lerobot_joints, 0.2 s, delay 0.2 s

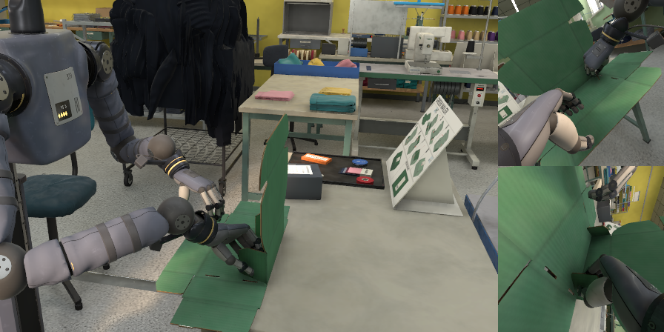R joints 23 31 -39 103 37 -47 -52, 568 -110 21, 63 -11 -77, 19 98 2, 0, tips 11 45 121, 16 57 126, 4 55 125, -12 53 121, -28 52 109. L joints 0 30 -37 130 6 -58 33, 416 60 43, 22 -25 -94, -89 34 -29, 55, tips 15 -12 124, 21 -82 126, 4 -82 125, -12 -82 122, -28 -84 109. Torso joints 700. Base. Camera 712 -1015 591, -15 93 -34, 99 17 2
{"right_j1.pos": 22.6, "right_j2.pos": 31.0, "right_j3.pos": -38.9, "right_j4.pos": 102.5, "right_j5.pos": 37.1, "right_j6.pos": -46.8, "right_j7.pos": -51.6, "right_grip.pos": 0, "right_thumb_x.pos": 10.5, "right_thumb_y.pos": 44.9, "right_thumb_z.pos": 121.0, "right_index_x.pos": 15.8, "right_index_y.pos": 57.1, "right_index_z.pos": 126.2, "right_middle_x.pos": 3.9, "right_middle_y.pos": 55.3, "right_middle_z.pos": 125.0, "right_ring_x.pos": -12.4, "right_ring_y.pos": 53.1, "right_ring_z.pos": 120.7, "right_little_x.pos": -27.6, "right_little_y.pos": 52.2, "right_little_z.pos": 109.2, "left_j1.pos": 0.5, "left_j2.pos": 29.7, "left_j3.pos": -36.9, "left_j4.pos": 129.7, "left_j5.pos": 6.1, "left_j6.pos": -57.9, "left_j7.pos": 32.8, "left_grip.pos": 57, "left_thumb_x.pos": 15.1, "left_thumb_y.pos": -11.9, "left_thumb_z.pos": 124.1, "left_index_x.pos": 21.1, "left_index_y.pos": -82.0, "left_index_z.pos": 125.5, "left_middle_x.pos": 3.8, "left_middle_y.pos": -81.8, "left_middle_z.pos": 125.3, "left_ring_x.pos": -12.4, "left_ring_y.pos": -82.4, "left_ring_z.pos": 121.6, "left_little_x.pos": -27.7, "left_little_y.pos": -84.5, "left_little_z.pos": 109.3, "t1.pos": 700.3, "forward.pos": 0.0, "left.pos": 0.0, "turn_left.pos": 0.0}

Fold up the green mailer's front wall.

{"right_j1.pos": 22.6, "right_j2.pos": 30.8, "right_j3.pos": -39.8, "right_j4.pos": 100.0, "right_j5.pos": 37.9, "right_j6.pos": -46.7, "right_j7.pos": -52.4, "right_grip.pos": 0, "right_thumb_x.pos": 18.5, "right_thumb_y.pos": 69.3, "right_thumb_z.pos": 108.3, "right_index_x.pos": 19.9, "right_index_y.pos": 35.3, "right_index_z.pos": 117.3, "right_middle_x.pos": 4.2, "right_middle_y.pos": 46.9, "right_middle_z.pos": 121.3, "right_ring_x.pos": -11.9, "right_ring_y.pos": 51.2, "right_ring_z.pos": 120.2, "right_little_x.pos": -27.3, "right_little_y.pos": 51.8, "right_little_z.pos": 109.0, "left_j1.pos": -6.0, "left_j2.pos": 24.1, "left_j3.pos": -43.3, "left_j4.pos": 123.9, "left_j5.pos": -14.4, "left_j6.pos": -45.6, "left_j7.pos": 31.3, "left_grip.pos": 57, "left_thumb_x.pos": 15.2, "left_thumb_y.pos": -12.0, "left_thumb_z.pos": 124.1, "left_index_x.pos": 21.1, "left_index_y.pos": -81.9, "left_index_z.pos": 125.6, "left_middle_x.pos": 3.8, "left_middle_y.pos": -81.9, "left_middle_z.pos": 125.3, "left_ring_x.pos": -12.4, "left_ring_y.pos": -82.5, "left_ring_z.pos": 121.7, "left_little_x.pos": -27.5, "left_little_y.pos": -83.9, "left_little_z.pos": 109.2, "t1.pos": 699.4, "forward.pos": 0.1, "left.pos": 0.0, "turn_left.pos": 0.0}
